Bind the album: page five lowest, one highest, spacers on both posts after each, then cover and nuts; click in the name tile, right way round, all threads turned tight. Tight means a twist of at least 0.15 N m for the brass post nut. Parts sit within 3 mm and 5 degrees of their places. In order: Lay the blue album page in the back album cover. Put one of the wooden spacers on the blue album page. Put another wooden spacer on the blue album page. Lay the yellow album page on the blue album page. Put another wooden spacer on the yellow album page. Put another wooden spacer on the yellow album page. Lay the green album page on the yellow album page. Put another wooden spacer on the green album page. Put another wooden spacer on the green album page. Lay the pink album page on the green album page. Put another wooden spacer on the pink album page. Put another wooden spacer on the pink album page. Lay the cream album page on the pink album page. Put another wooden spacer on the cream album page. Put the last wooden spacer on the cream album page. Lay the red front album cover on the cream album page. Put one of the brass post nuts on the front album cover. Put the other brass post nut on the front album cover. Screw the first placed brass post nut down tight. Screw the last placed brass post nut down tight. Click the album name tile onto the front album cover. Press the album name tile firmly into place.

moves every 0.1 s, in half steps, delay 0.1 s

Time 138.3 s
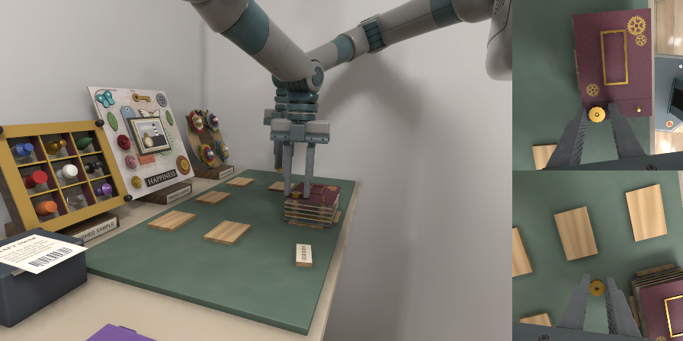C513 R522552480500600500573500431023e592448512 L526556429500600500596500471034e478452369

L499498497500364500500
L500498496500352500500e498528490
L501498498500348500500
L502498496500348500500
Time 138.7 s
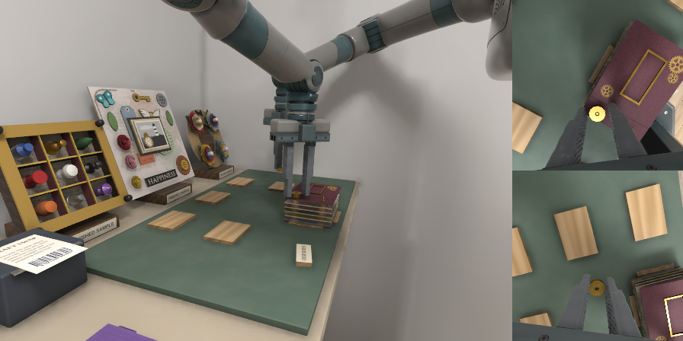C513 R522551480500600500573500431023e592448512 L526556429500600500591500541034e478455367

L502498496500346500500
L499498497500346500500
L499498497500346500500e499534486
L499498497500348500500
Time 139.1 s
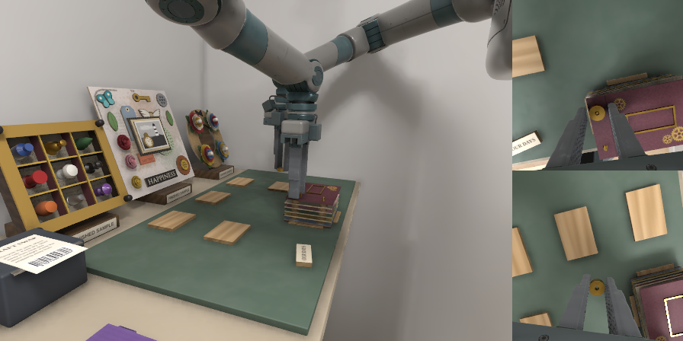C513 R522551480500600500573500431023e592448512 L526556429500600500531500595034e478461365

L501498498499348502500
L502498496499348502500
L502498496500346500500e505542487
L500498496500346500500
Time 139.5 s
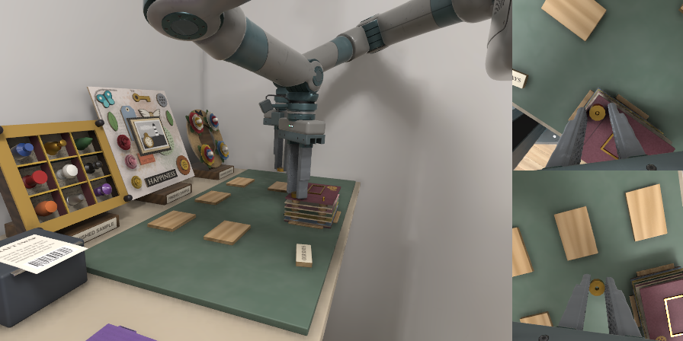C513 R522551480500600500573500431023e592448512 L526555429500600500451500587034e478466363

L499498497500346500500
L501498498500346500500e508542489
L501500498500346500500
L502498496500346500500
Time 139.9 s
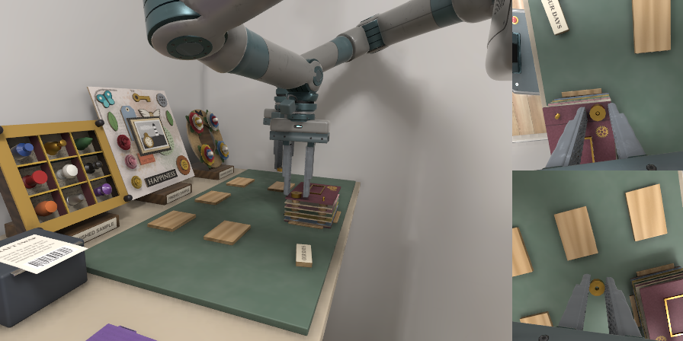C513 R522551480500600500573500431023e592448512 L526555429500600500405500531034e478473360

L502498496500348500500
L500498496500348500500e515548485
L499498497500348500500
L499500497499346502500
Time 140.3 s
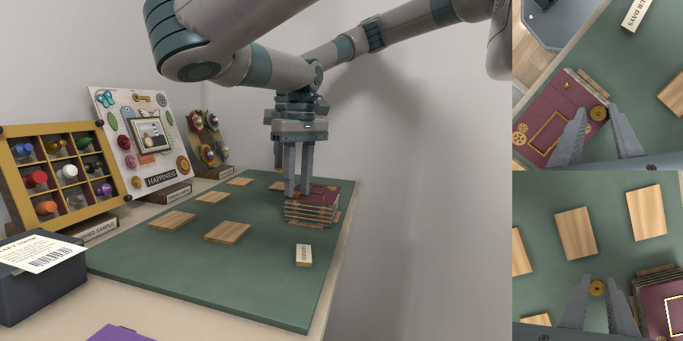C513 R522551480500600500573500431023e592448512 L526555429500600500419500442034e480481358

L501500498500346500500
L502498496500346500500e524554488
L500498496500346500500
L500498496500346500500
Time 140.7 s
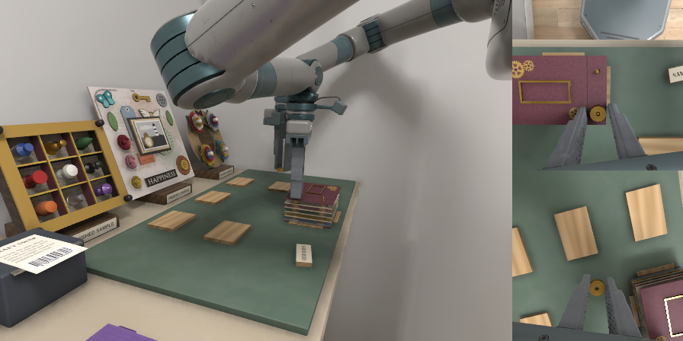C513 R522551480500600500573500431023e592448512 L526555429500600500489500401034e484489355

L500498496499354502500
L501498498499394502500e523538494
L501498498501438503500
hold
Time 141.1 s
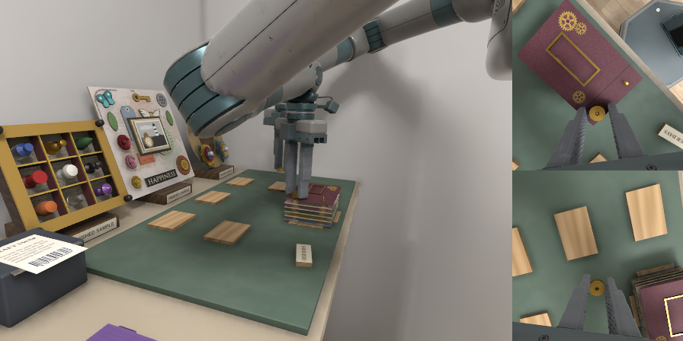C513 R522551480500600500573500431023e592448512 L526555429500600500553499415034e488498353

hold
L501498498500498500500
hold
hold
L501498498500548500480
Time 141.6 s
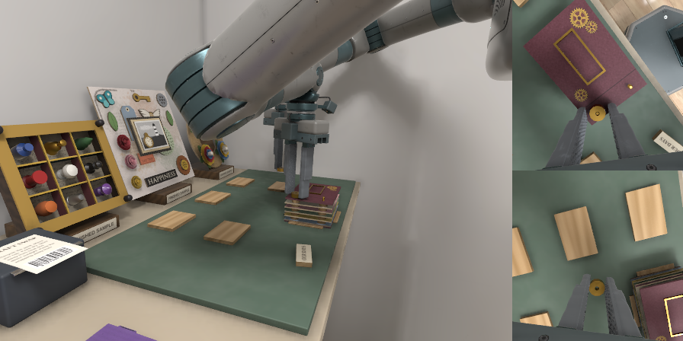C513 R522551480500600500573500431023e592448512 L526555429500600500563500422034e489499354

L502498496500594500500
L502498496501630498500e468446510
L500498496501644498500
L499498497500650500500
